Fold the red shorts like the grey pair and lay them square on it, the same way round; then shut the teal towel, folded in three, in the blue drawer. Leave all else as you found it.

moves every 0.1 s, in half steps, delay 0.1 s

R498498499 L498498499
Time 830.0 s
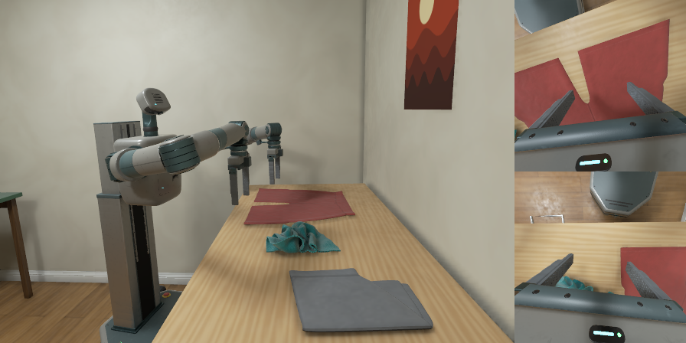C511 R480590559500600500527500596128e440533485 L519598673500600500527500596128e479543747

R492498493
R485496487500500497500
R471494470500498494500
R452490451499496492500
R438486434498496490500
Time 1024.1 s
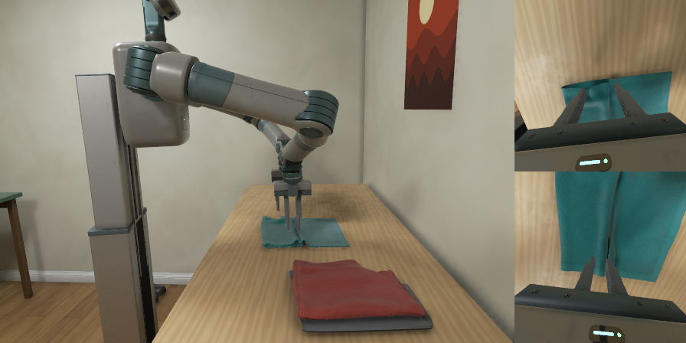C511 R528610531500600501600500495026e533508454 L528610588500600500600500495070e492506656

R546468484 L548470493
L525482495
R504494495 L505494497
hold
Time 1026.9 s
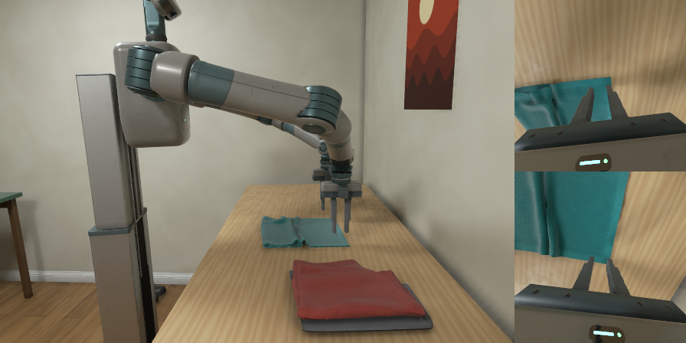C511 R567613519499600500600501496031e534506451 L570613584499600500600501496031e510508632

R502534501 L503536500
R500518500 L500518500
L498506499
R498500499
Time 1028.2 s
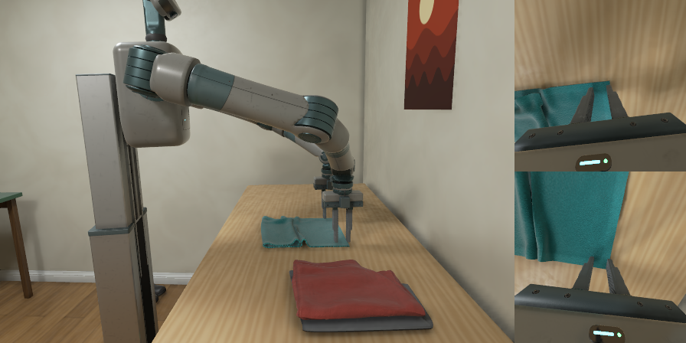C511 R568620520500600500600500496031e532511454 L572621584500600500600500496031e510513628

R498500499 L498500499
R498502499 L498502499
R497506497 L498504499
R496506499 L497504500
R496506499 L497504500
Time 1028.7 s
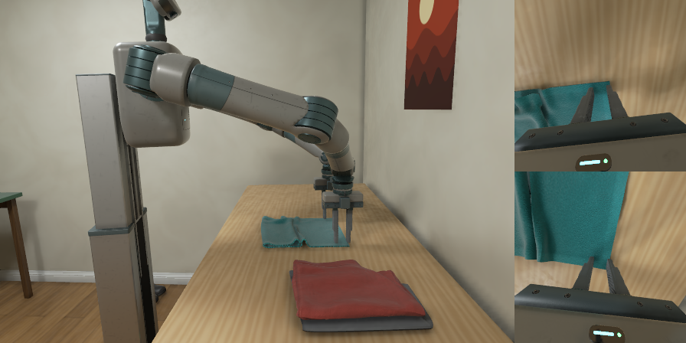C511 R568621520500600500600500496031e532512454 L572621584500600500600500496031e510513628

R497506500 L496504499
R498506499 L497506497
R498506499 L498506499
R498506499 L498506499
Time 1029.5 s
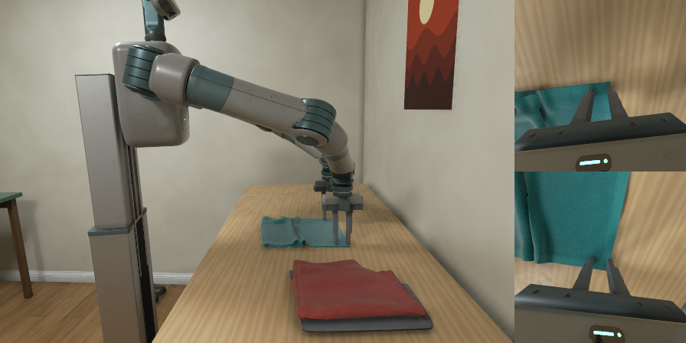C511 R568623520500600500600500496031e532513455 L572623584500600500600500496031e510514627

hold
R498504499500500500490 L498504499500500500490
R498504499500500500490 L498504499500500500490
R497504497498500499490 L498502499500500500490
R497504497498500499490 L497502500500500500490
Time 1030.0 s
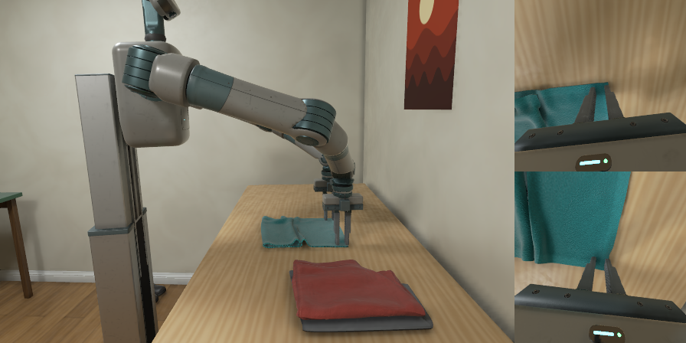C511 R568623520499600500600501496021e532513455 L572623584500600500600500496021e510514627

R496504499500500500494 L497502500500500500490
R497504497500500500494 L497502500500500500494
R497504497500500500495 L497502500500500500494
hold
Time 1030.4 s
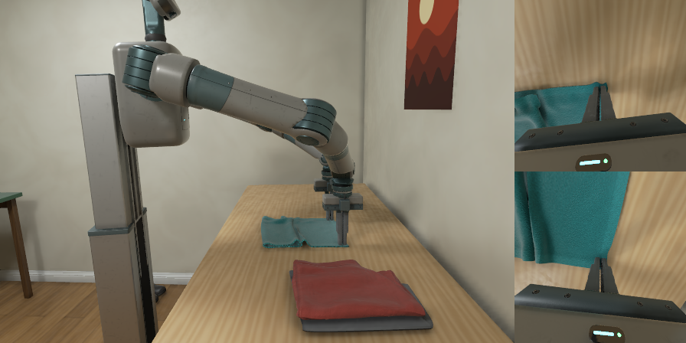C511 R568623520500600500600500496004e532513455 L572623584500600500600500496004e510514627

R497502497 L496502502500500500495
hold
R497504497
hold
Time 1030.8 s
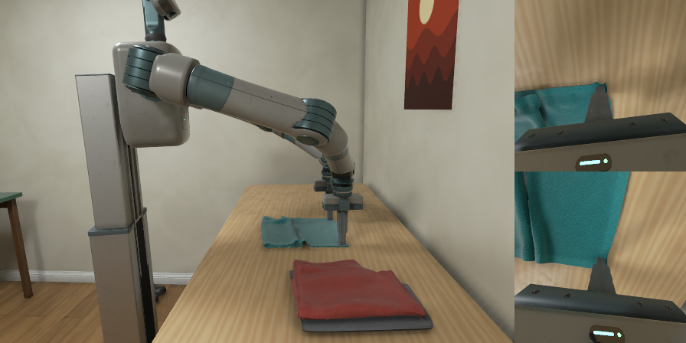C511 R568623520500600500600500496000e532513455 L572623584500600500600500496000e510514627

L497504500
hold
L497502500
hold
hold
L496504502
hold
L496502502
hold
hold
L497504500
R497502497
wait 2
R496498499 L494498500
R496492499 L494492500
R494488498500502500500 L493488502
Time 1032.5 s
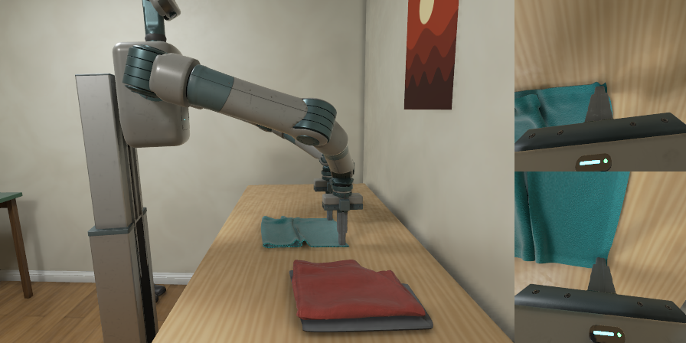C511 R568623520500600500600500496000e532513455 L572623584500600500600500496000e510514627

R494484498 L494484500
L494486500
R496490499
hold
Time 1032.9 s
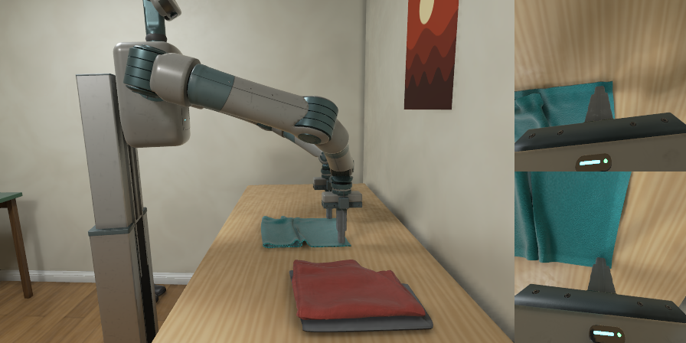C511 R568621520500600500600500496000e532512454 L571621585500600500600500496000e509513629

hold
L498498499
R498498499500500500540 L498498499500500500540
R496498499500500500540 L494498498500500500540
R490498499500500500531 L491496498500500500540
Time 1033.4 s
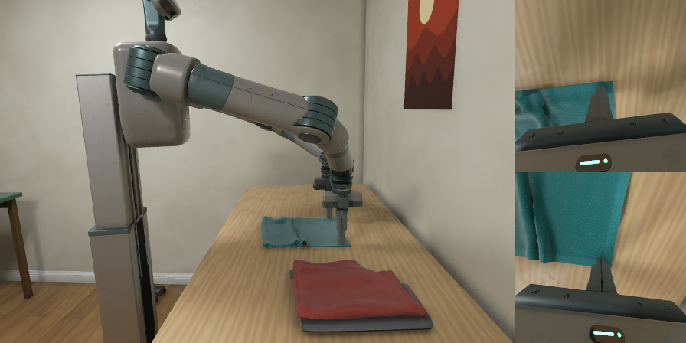C511 R568621520500600500600500496016e532511454 L571621585500600500600500496003e509513629

R486498501 L486496498500500500513
R484498500 L483496498
R483496501 L483498498
R484498500 L484498497
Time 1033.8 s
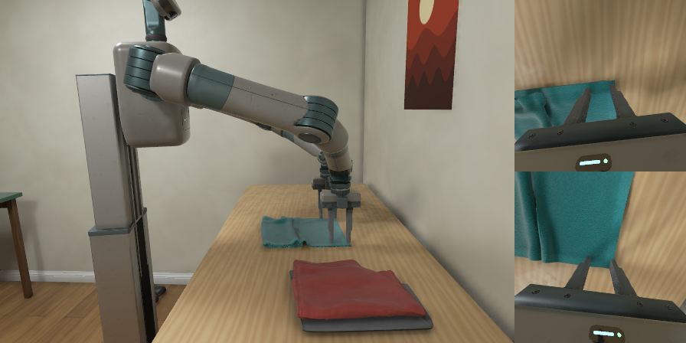C511 R566621520500600500600500495047e532511453 L569620584500600500600500496047e509513630

L487498497
R493498499
hold
hold
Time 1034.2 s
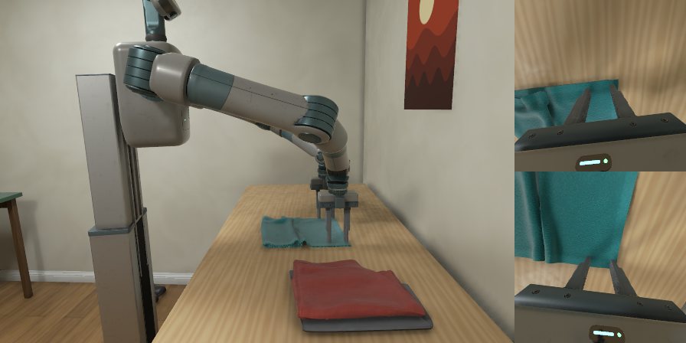C511 R564620520500600500600500495047e532511453 L567620584500600500600500496047e508513631

R498498499 L498498499
hold
R498500499
R498502499 L498502499
R497506500501498498500 L498504499
R497508500 L498508499
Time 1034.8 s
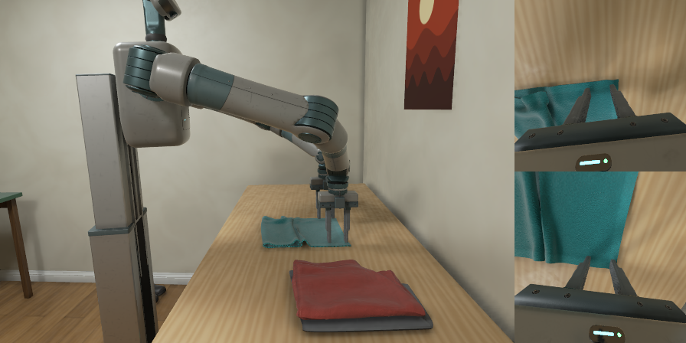C511 R564621520500600500600500495047e532511453 L568621584500600500600500496047e508513631

R497508497 L497508497
R497508497500500500500 L497508497
R497508497 L497508500
R498508499 L497508500501500498500
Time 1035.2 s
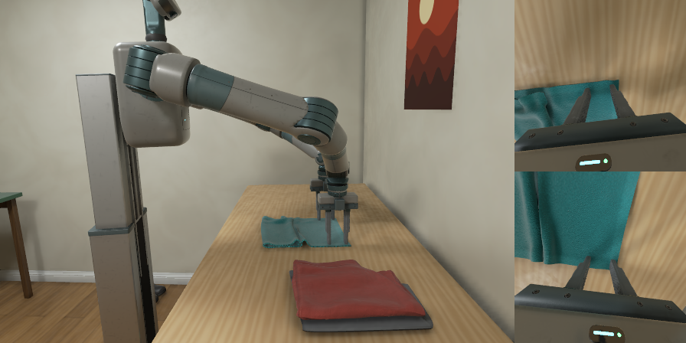C511 R564622520500600500600500496047e532512453 L567622584500600500600500496047e508514630

R498510499 L497508500
hold
hold
R498506499
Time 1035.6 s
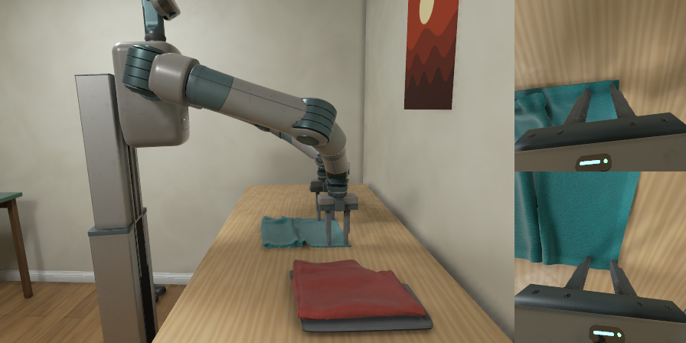C511 R564623520500600500600500496047e532513453 L567623584500600500600500496047e508514630

hold
hold
R498506499500500500490 L497506500500500500490
R498506499500500500490 L497504500500500500490
R498506499500500500490 L497504500500500500490
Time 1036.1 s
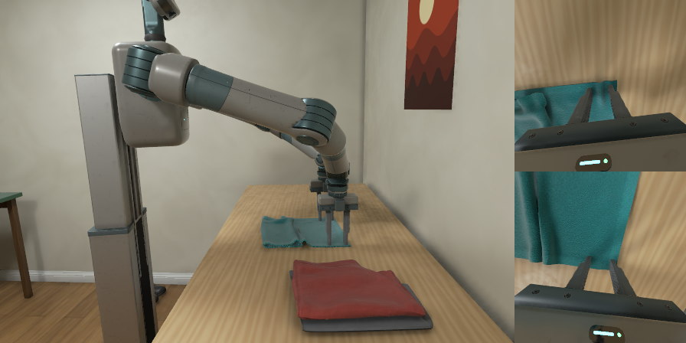C511 R564623520500600500600500496037e532513454 L567623584500600500600500496037e508514630

R496504499500500500490 L497504500500500500490
R496504499500500500490 L499504502500500500490
R496506499500500500490 L499504502500500500490
R497506497500500500490 L497504500500500500491
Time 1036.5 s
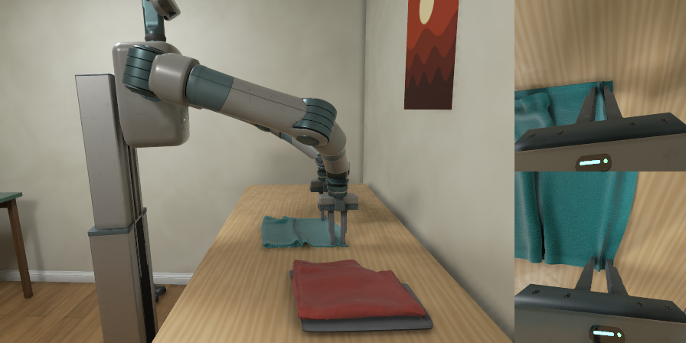C511 R564623520500600500600500496018e532513453 L568623584500600500600500496018e508514630

R497506497500500500491 L497504500500500500491
R497506497500500500492 L496506502500500500495
L496504502500500500495
hold
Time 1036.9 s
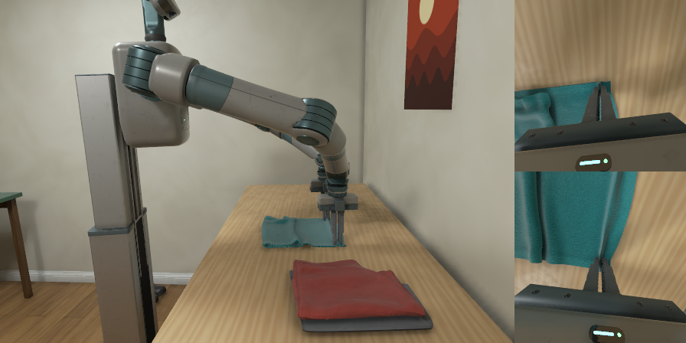C511 R564623520500600500600500497007e532513453 L568623584501600500600499496004e508514630

L496506502
L497506500502500501500
hold
hold
hold
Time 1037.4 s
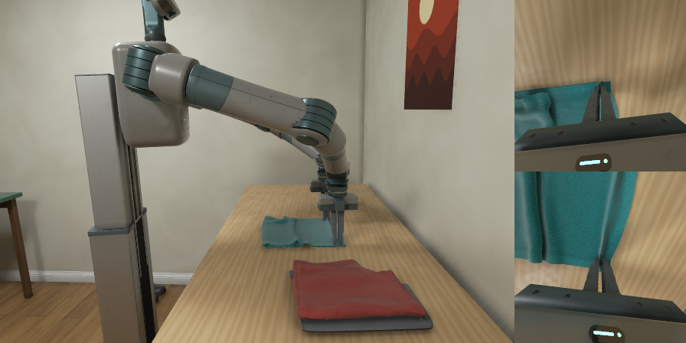C511 R564623520500600501600500497007e532513453 L568623584500600500600500496004e508514630

L496504502
hold
L496506502
hold
R497504497
hold
L496504502
R498506496
L496506502
hold
hold
hold
L496504502
hold
L496506502
hold
hold
hold
hold
hold
hold
hold
L496504502
hold
L496506502
hold
hold
hold
hold
hold
hold
hold
L496504502
hold
L496506502
hold
hold
hold
hold
hold
hold
L496504502
hold
L496506502
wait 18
R498498499500500500500
hold
